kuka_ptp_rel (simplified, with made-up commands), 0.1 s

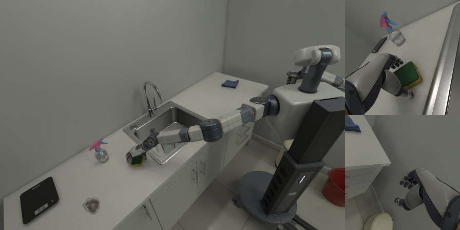R joints 58 58 -44 139 44 -106 71, 469 -250 1043, 15 -4 -99, 96 -24 15, 42, tips 15 18 124, 21 75 125, 4 75 125, -12 76 122, -28 77 110. L joints 83 118 -109 48 90 -28 26, 18 975 937, 1 20 -98, -6 -98 -20, 88, tips 15 5 124, 21 -99 125, 4 -99 125, -13 -98 122, -27 -97 106. Torso joints 678. Camera -648 694 1755, 79 2 -61, -6 -99 -12

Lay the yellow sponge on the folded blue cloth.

R: PTP_REL {A1 0.04, A2 -0.06, A3 -0.03, A4 -0.01, A5 -0.01, A6 -0.06, A7 0.00}
R: GRIP(42.0)
L: PTP_REL {A1 0.07, A2 -0.05, A3 -0.05, A4 -0.10, A5 0.07, A6 -0.01, A7 -0.10}
L: GRIP(88.3)
